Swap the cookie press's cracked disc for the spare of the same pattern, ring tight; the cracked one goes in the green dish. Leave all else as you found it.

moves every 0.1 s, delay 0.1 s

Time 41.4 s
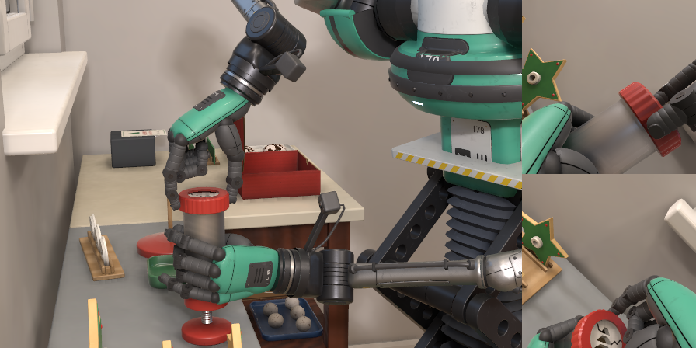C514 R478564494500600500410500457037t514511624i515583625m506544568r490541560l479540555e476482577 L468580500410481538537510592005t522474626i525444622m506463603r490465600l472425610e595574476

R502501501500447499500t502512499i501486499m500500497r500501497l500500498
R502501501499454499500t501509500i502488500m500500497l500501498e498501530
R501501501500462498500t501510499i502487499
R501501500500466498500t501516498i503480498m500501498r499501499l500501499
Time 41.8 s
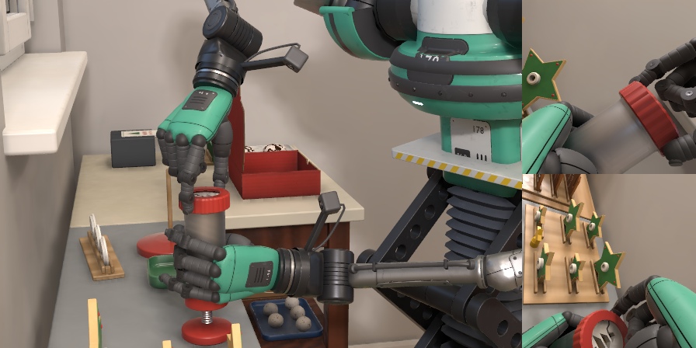C514 R479563494499600500462499407038t514511624i513584625m506544564r490541557l479540552e474482593 L468580500410481538537510592005t522474626i525444622m506463603r490465600l472425610e596574476

R501501499500468498500t502526496i504470495m500501500
R500501500500468498500t503532493i505465492m500501500r499501499e492527508
R501501500500468499500t504532494i505466493m500501500r500501499l500501499
R501501500500466499500t504530494i504469494
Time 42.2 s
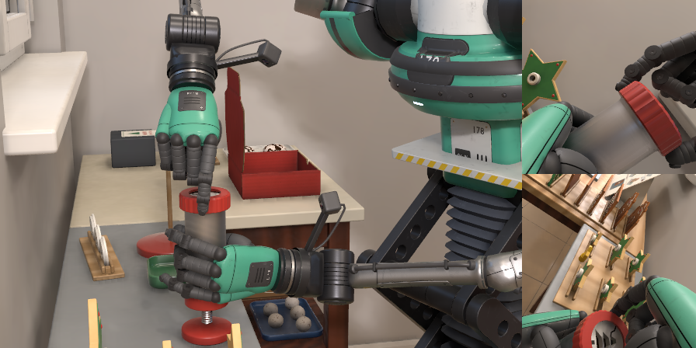C514 R478563494500600500510500400037t514511624i514582625m506545564r490542557l478541552e472487598 L469580500410481538537510592005t522474626i525444622m506463603r490465600l472425610e596575476

R502501500501461499500t504528495i503472495m500500499
R502501500501457499500t503526496i502474496e496528480
R502501499500452499500t503523497i503477497
R502500499501447499500t502521497i503480497e502517457
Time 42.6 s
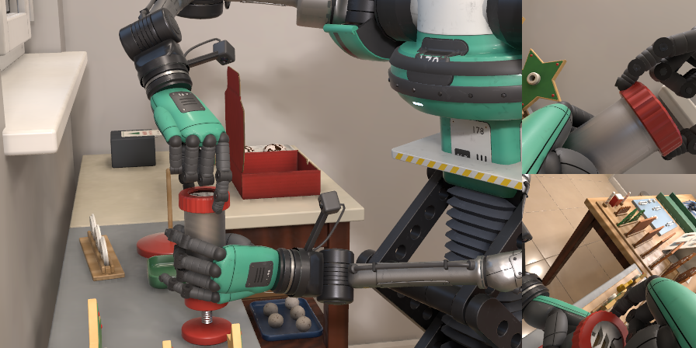C514 R478563494499600500563500423038t515510624i514582625m506545563r490543556l478542551e469501594 L468580500410481538537510592005t522474626i525444622m506463603r490465600l472425610e596575476

R501500500501445499500t501519498i503482498
R502500499501444499500t500518498i502483498e512508444
R502500500501444499500t500519498i502482498
R502499500502445500500t501523497i502479497e521501445
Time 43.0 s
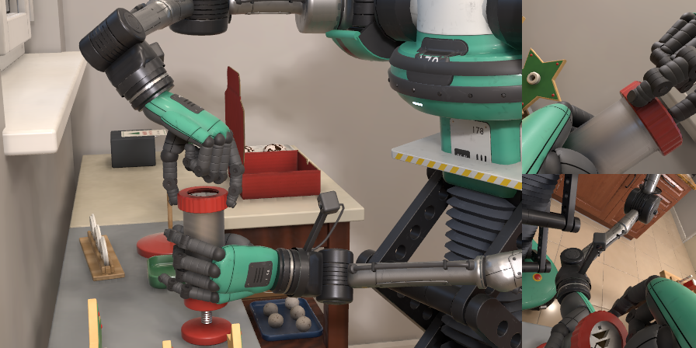C514 R478563494500600499600500493039t515510624i515582625m506545563r490543556l478542551e472507575 L468580500409481538537510592005t522474626i525444622m506463603r490465600l472425610e596575476

R501499500502452500500t501526496i503476496
R501499499502462500500
R501499500501477500500
R501499500501491501500
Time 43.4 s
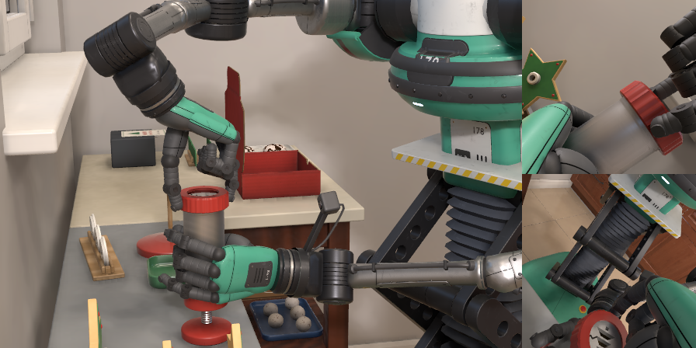C514 R479564494501600499584499554038t516510624i516582625m506545563r490543556l478542551e480507557 L468580499410481538537509592005t522474626i525444622m506463603r490465600l472425610e596575476

hold
hold
R500499500501501500500t500515499i501485499
R500499501500504500500t500503500i500497500e499496502
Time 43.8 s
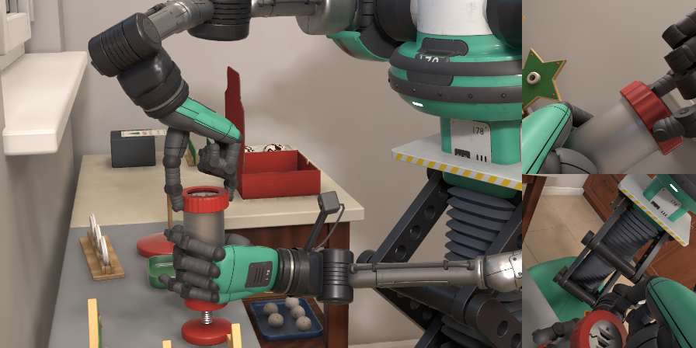C514 R479564494500600500582500557038t516510624i516582625m506545563r490543556l478542551e481507555 L468580500410481538537509592005t522474626i525444622m506463603r490465600l472425610e596575476

R501499501500515500500t500499500i500501500
R501500501500528500500t501499500i500501500
R500501501500541500500t501499500i500502500e482501535
R500500501500551501500t501498500i500503500
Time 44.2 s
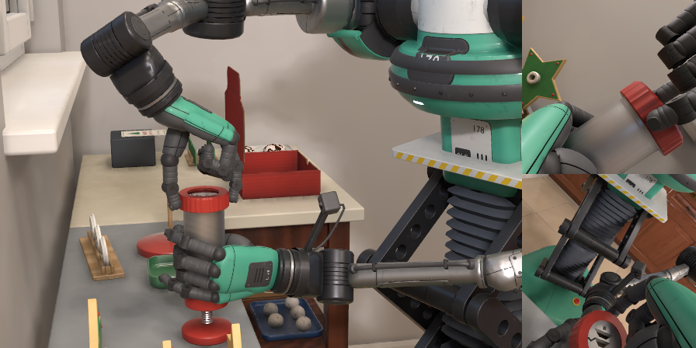C514 R479564494500600500595500530042t515507624i516584626m506545563r490543556l478542551e479507559 L468580500410481539537510592005t522474626i525444622m506463603r490465600l472425610e595574476

R500499502500555500500t501495500i500506500m500499503r500499502l500499502
R501499502499556500500t500495500m500499506r500497504l500499503e485494557
R501500501499556500500i499504500r500498506l501498506
R501499501499555500500t499500500m500500506r500499504l500499504e496483550
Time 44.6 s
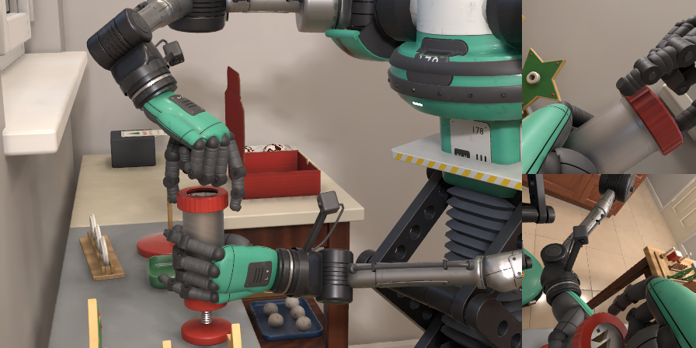C514 R478564494499600501587501452049t516502624i516589626m506544567r490541559l478541553e471506580 L468580500410481538537510592005t522474626i525444622m506463603r490465600l472425610e596575476

R501499501499551500500m500500506l500500503
R500499501499546501500r500500502l500500502e504468527
R500500501499542501500m500500503r500500502
R500498501499537500500r500500502
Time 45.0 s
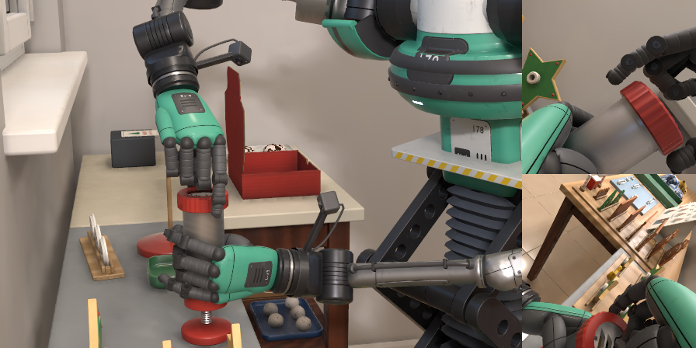C514 R478564494500600501532501405049t515503624i515591626m506544573r490540563l478540557e470496596 L468580500410481538537509592005t522474626i525444622m506463603r490465600l472425610e595574476

R501499501499533500500r500500502l501500501
R501499501500532501500r500500502e507477494
R501500501501534501500r500500502e502493496
R500500500500537500500l500499501
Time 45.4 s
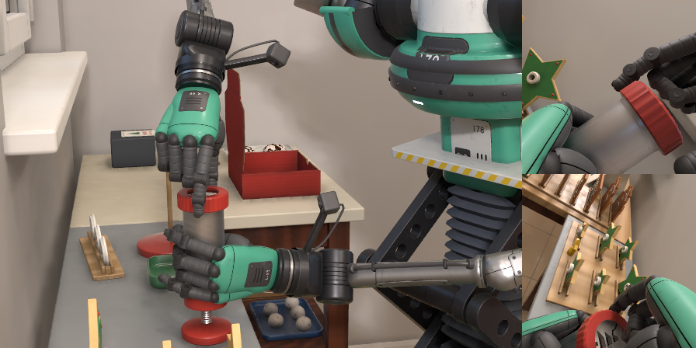C514 R479564495500600500483500401049t515503624i515591626m506544574r490540565l479540559e473483597 L468580500410481538537510592005t522474626i525444622m506463603r490465600l472425610e595574476

R500499499500539501500
R500499499500546501500
R500499500500553501500e504497462
R500499500501555501500
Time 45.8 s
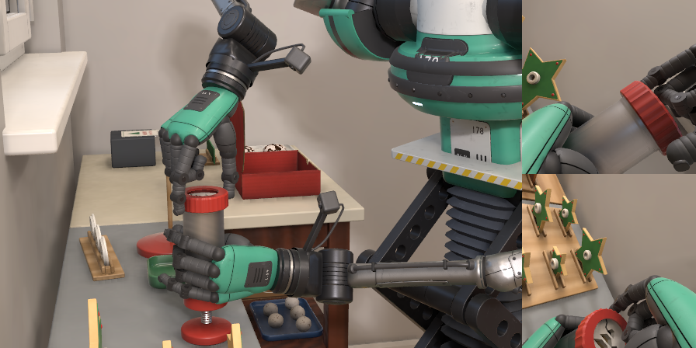C514 R479564494501600499427500431049t515503624i515591626m506544574r490540566l479539559e473483590 L468580500410481538537510592005t522474626i525444622m506463603r490465600l472425610e595575476

R500499500501556502500e511500449
R501499500501556501500
R501499500501556501500e514509454
R501499501501556500500
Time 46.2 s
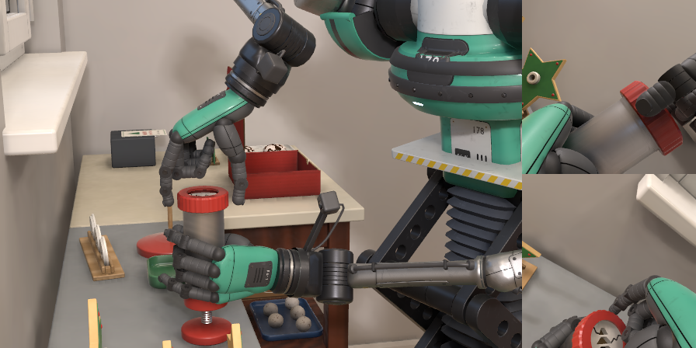C514 R478563494500600499400500507049t515503624i515591626m506544574r490540566l479539559e477484571 L468580500410481538537510592005t522474626i525444622m506463603r490465600l472425610e595575476

R502499501501555500500e513517464
R502500501502547500500
R502500500501535500500
R502500500501519499500
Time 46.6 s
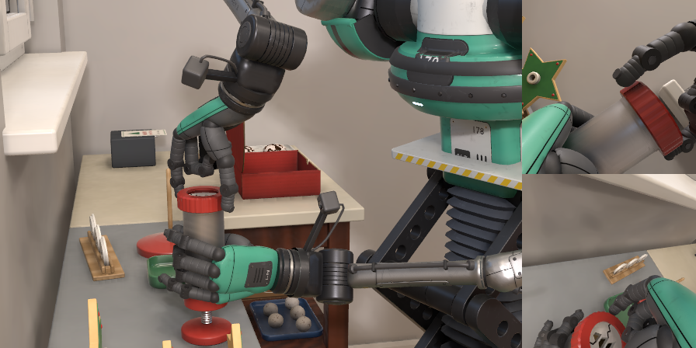C514 R478563494499600500431500572049t515503624i515591626m506544574r490540566l479539559e483490556 L468580500410481538537509592005t522474626i525444622m506463603r490465600l472425610e596575476

hold
R501499501500501500500
hold
hold
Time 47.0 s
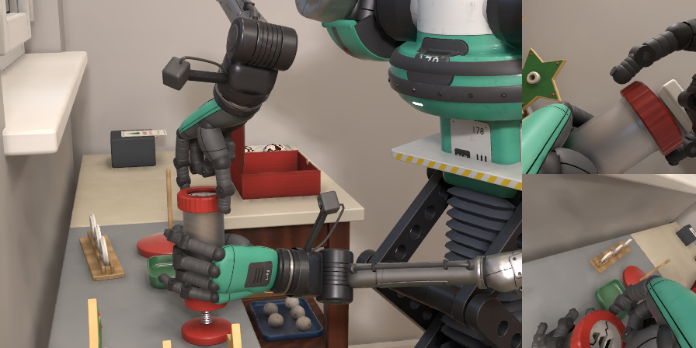C514 R479563494500600500440500580049t515503624i515591626m506544574r490540566l479539559e484492554 L468580500410481538537510592005t522474626i525444622m506463603r490465600l472425610e596575476

R501500500500499500500t500503500i500498500
R501500500500498500500t500508500i500493500
R501500500500496500500t500501500i500499500
R500499500500492500500t501512500i501489500m500500499r500500499l500500499e500493503
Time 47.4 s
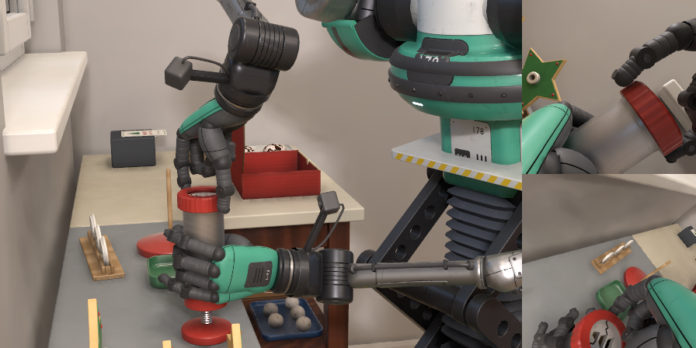C514 R479563494500600500438500578043t515507624i515587626m506544574r490540566l479539559e484492554 L468580500410481538537510592005t522474626i525444622m506463603r490465600l472425610e596575476

R500499500500482499500t500501500i500499500m500500501r500501500l501500500
R500499501500471499500t500504500i500501500m500500501r500501500
R500500501500459500500t500514499i501486499m500500499r500500499l500500499
R500500501500450500500t502532494i503468494m500500497r500500497l500500498e490482530
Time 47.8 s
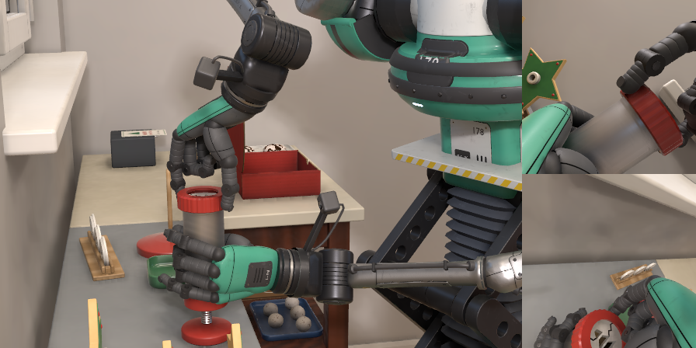C514 R478563494500600500415500553040t516510625i515586626m506544575r490541566l479539559e482489557 L468580500410481538537509592005t522474626i525444622m506463603r490465600l472425610e596575476

R501500501500447500500t503545487i505456487l500500497
R501500501500446499500m500500497r500500497
R501500501500445499500i504457487m500500497r500500497l501501497e487494548
R501500500500445499500t503539489i502460489m500500497
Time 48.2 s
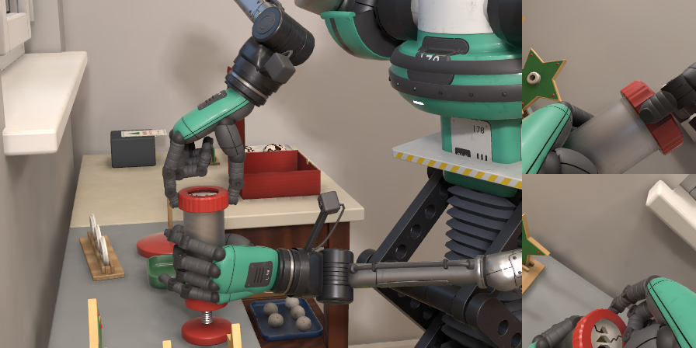C514 R479563494500600500403500477036t515513624i518583626m506544571r490540562l479539556e477483572 L468580500410481538537509592005t522474626i525444622m506463603r490465600l472425610e595574476

R501500500500445499500t503533492i502466492m500500497r500500497l501501498e491502549
R501500501499446499500t500524495i504474496m500500497r500500497l500500498
R501501501499453498500t500517498i502481498m500500497l500500498e498502531
R501501501500461498500t499512499i502486499m500500497r500501497l500500498e501497517
